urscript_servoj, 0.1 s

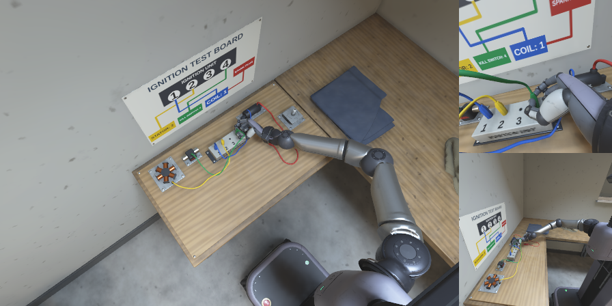R joints 71 50 86 77 -5 6 -16, 676 -149 49, 42 80 -43, 88 -47 -1, 1, tips 15 29 90, 15 48 92, 6 37 53, -8 36 48. Torso joints 726. Base. Camera 336 176 1015, 28 -24 -93, -65 -76 1
servoj([1.2418, 0.8679, 1.5085, 1.3363, -0.0914, 0.1060, -0.2866])
rq_move(251)
set_thumb([0.015, 0.029, 0.090])
set_index([0.015, 0.048, 0.092])
set_middle([0.006, 0.037, 0.053])
set_ring([-0.008, 0.036, 0.048])
set_torso([0.726])
set_base([0.000, 0.000, 0.0000])

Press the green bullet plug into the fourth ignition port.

servoj([1.2692, 0.8760, 1.4777, 1.3511, -0.0733, 0.1122, -0.2835])
rq_move(255)
set_thumb([0.017, 0.047, 0.079])
set_index([0.020, 0.030, 0.079])
set_middle([0.006, 0.037, 0.054])
set_ring([-0.008, 0.036, 0.047])
